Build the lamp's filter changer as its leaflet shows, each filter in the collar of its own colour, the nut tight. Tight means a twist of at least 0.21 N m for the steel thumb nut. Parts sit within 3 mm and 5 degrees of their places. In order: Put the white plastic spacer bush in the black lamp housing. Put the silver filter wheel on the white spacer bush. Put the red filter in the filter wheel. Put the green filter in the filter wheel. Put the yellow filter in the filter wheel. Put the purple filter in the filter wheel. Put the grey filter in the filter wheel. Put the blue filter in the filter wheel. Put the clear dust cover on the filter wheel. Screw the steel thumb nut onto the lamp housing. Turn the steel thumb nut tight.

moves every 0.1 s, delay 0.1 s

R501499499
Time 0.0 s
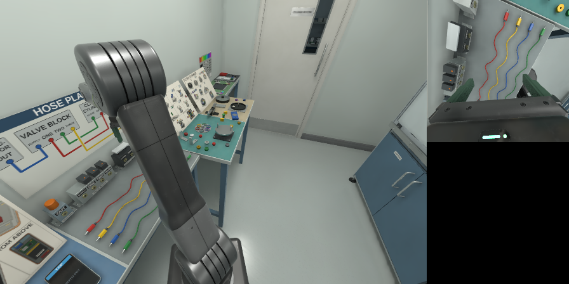C538 R411606391500600500600500508110e461519318

B500499501
B502496502
B504492504
B505487507
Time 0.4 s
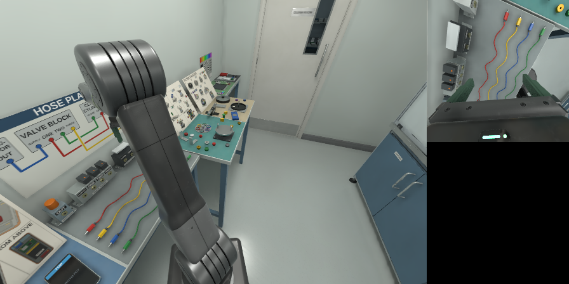C538 R412606391500600500600500508110e461518319

B507483510
B509479512
B510475514
B512472516
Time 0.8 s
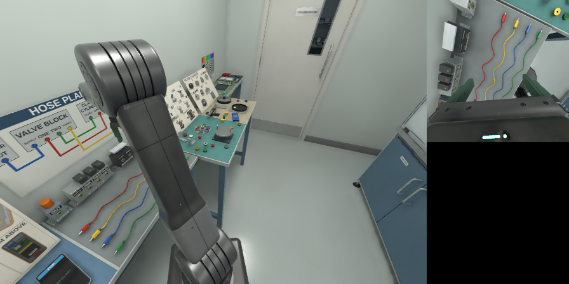C538 R412606391500600500600500508110e461519318

B514468518
B515464521
B517461523
B518457524
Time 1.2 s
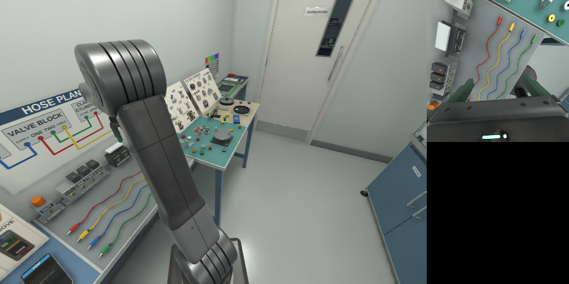C538 R412606391500600500600500508110e461518319

B520454526
B521451528
B523449530
B524446531
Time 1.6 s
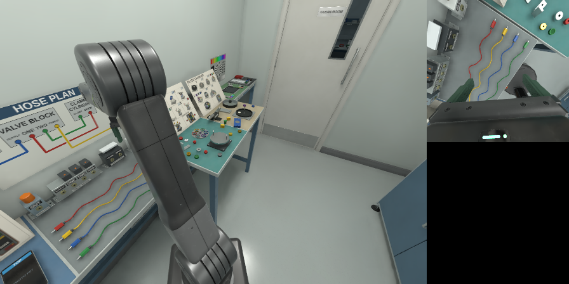C538 R411606391500600500600500508110e461519319

B525443533
B526441534
B527439535
B528437536
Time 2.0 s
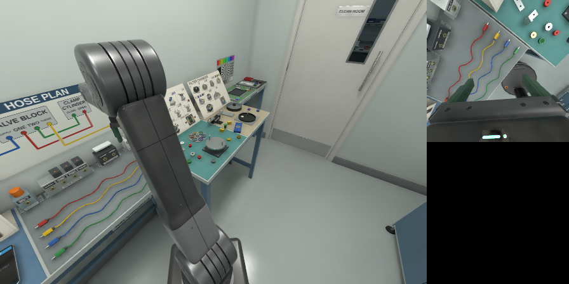C538 R411606391500600500600500508110e461518319

B529435538
B529434538
B530433539
B530432539
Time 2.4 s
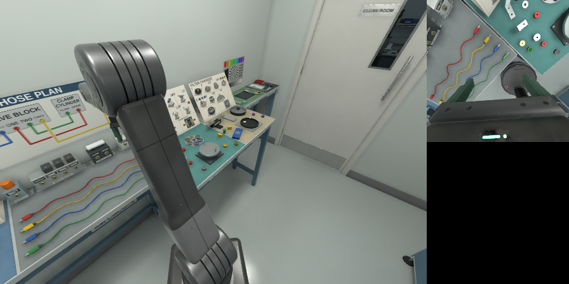C538 R411606391500600500600500508110e461519319

B531431540
B531431540
B531431540
B531431539
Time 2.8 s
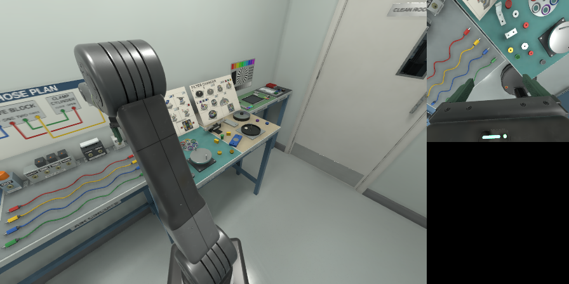C538 R411606391500600500600500508110e461519319

B531431539
B530432540
B530433539
B530434538
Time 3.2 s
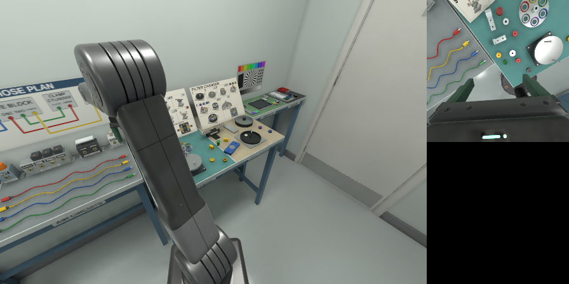C538 R411606391500600500600500508110e461519319

B529435538
B528436537
B527438536
B527440534
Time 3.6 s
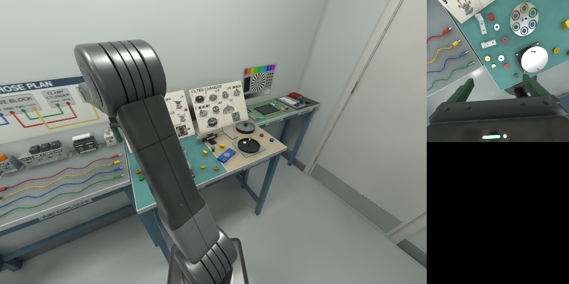C538 R411606391500600500600500508110e461519319

B526442533
B524444532
B523447531
B522450529
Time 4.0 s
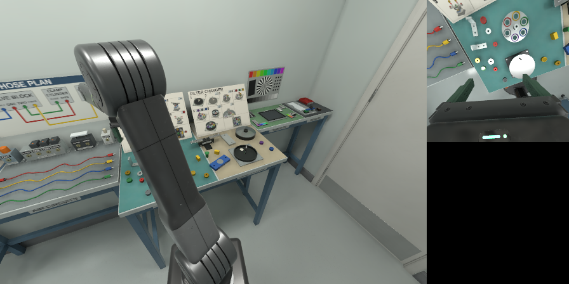C538 R411606391500600500600500508110e461519319

B521453527
B519456525
B517460523
B516463521
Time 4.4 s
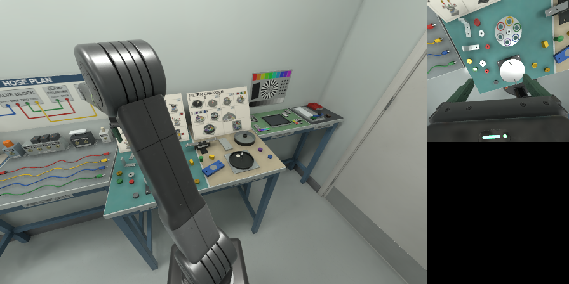C538 R411606391500600500600500508110e461519318

B514466519
B513470517
B511474515
B509478513
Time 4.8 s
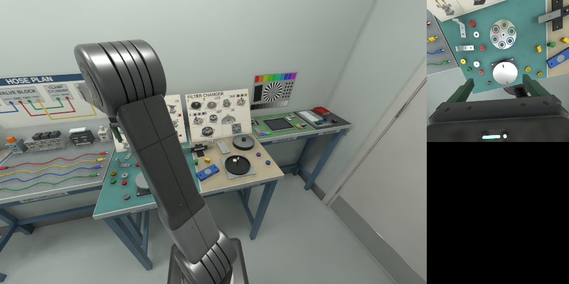C538 R411606391500600500600500508110e461519318

B507482511
B506486508
B504490506
B503494503
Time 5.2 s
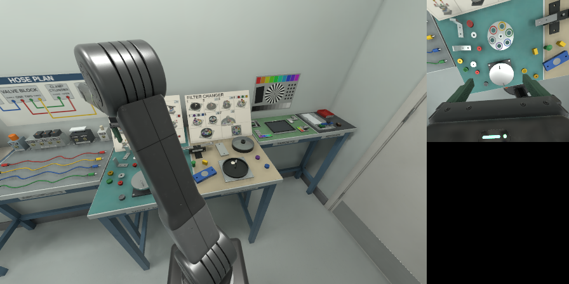C538 R411606391500600500600500508110e461519318

hold
hold
hold
hold
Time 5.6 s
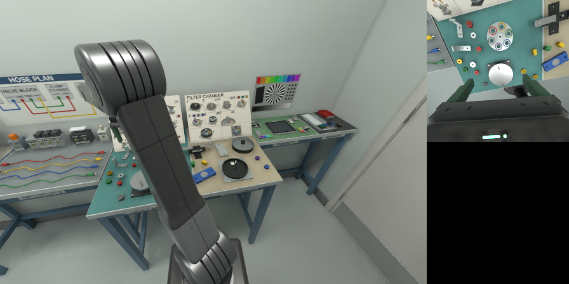C538 R411606391500600500600500508110e461519319

hold
R492510509500500500460
R483521518500500500460
R476529525500500500460
R474531528500500500460
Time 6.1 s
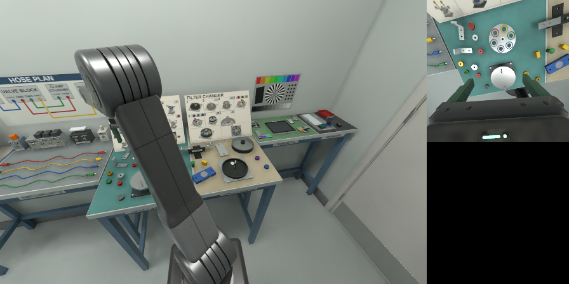C538 R406612397500600500600500508089e454524326

R473534529500500501460
R474535529501500501473
R475535528
R475535527
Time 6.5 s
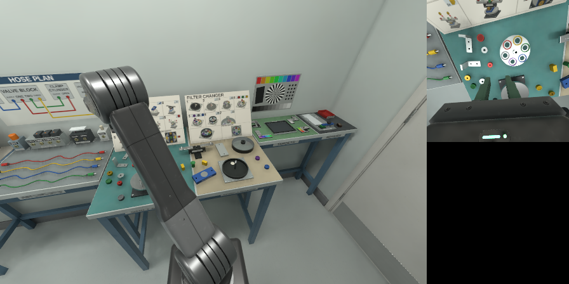C538 R394627409500600500600500508033e441537339

R478536524
R482535519
R489528512
R495519506
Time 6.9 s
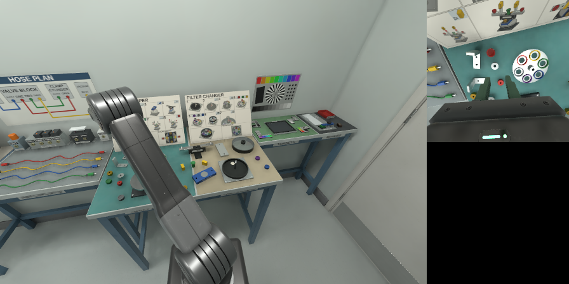C538 R385643419500600500600500508033e433550348

R499509501
hold
hold
R501499500500500500500
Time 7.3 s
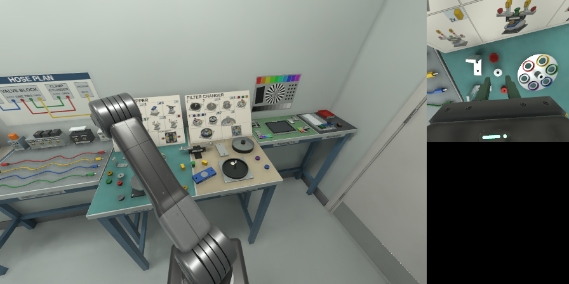C538 R384647420500600500600500508033e432552349

R501499500
hold
hold
hold
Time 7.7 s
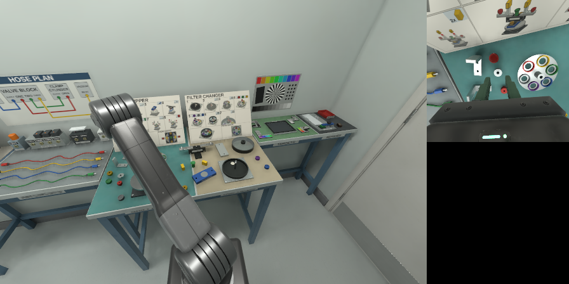C538 R384647420500600500600500508033e432552349

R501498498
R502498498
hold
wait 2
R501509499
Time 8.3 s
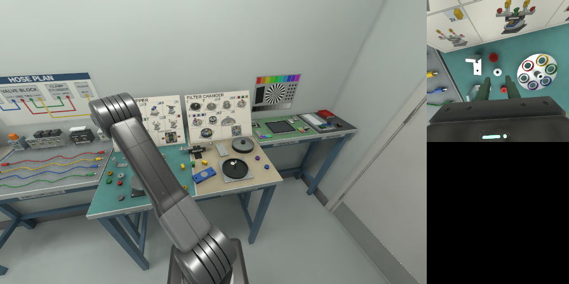C538 R385646420500600500600500508033e432551349

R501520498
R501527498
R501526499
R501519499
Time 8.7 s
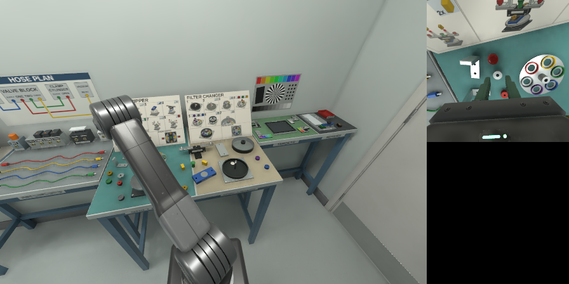C538 R385655420500600500600500508033e430555351

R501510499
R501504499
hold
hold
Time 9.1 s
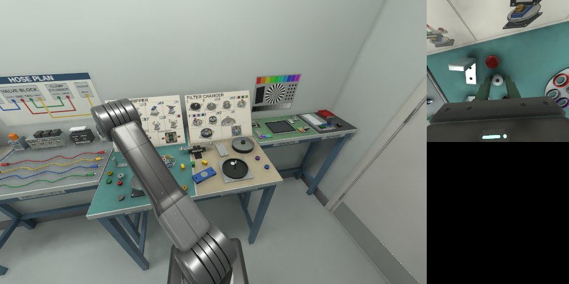C538 R385660420500600500600500508033e429557351

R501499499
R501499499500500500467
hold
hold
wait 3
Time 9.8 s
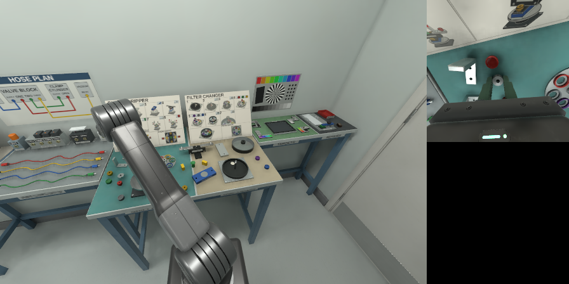C538 R385660420500600500600500508023e429557351

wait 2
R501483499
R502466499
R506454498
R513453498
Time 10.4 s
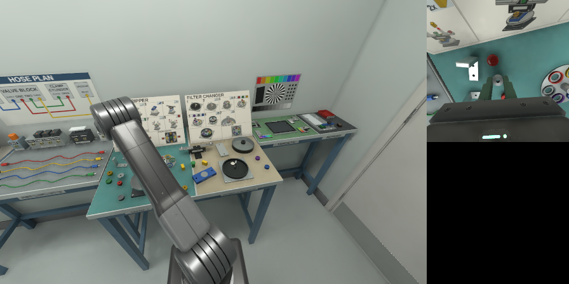C538 R385651420500600500600500508023e432551349

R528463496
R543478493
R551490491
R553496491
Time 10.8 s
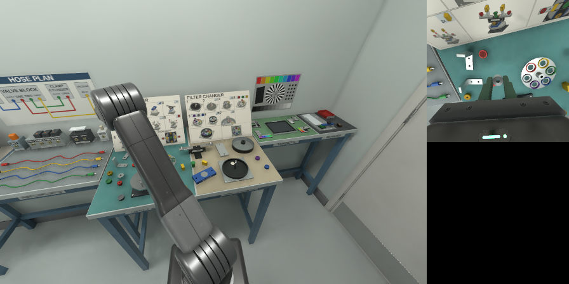C538 R399638418500600500600500508023e443539344

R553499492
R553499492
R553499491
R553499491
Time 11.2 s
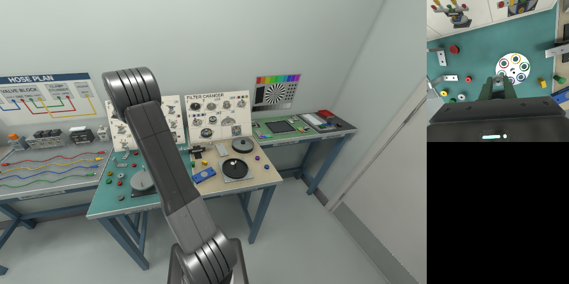C538 R421637414500600500600500508023e455531341

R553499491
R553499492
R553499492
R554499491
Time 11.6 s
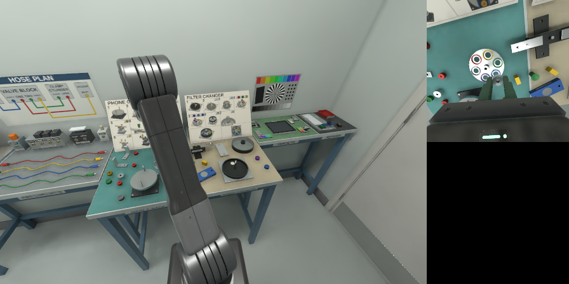C538 R444637411500600500600500508023e466525337

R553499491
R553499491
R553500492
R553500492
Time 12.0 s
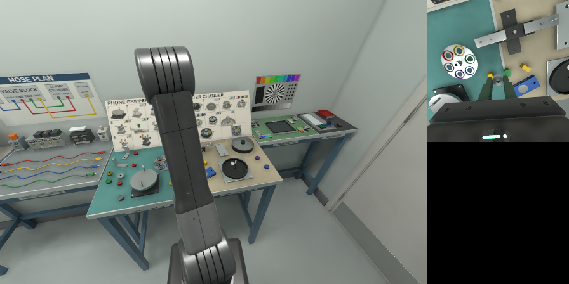C538 R467637407500600500600500508023e476521335

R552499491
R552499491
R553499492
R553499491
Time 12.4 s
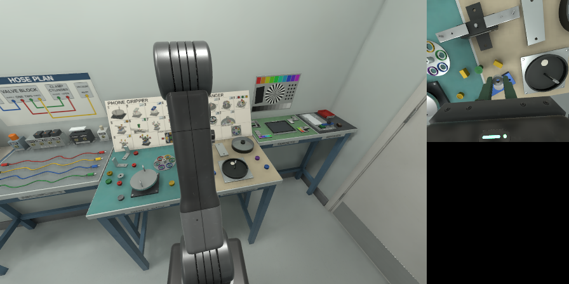C538 R489637404500600500600500508023e485520333

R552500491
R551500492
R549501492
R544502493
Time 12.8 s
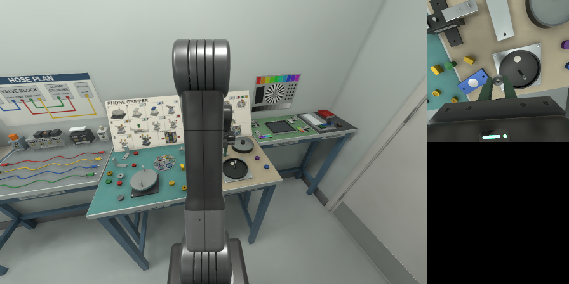C538 R512638401500600500600500508023e494519333

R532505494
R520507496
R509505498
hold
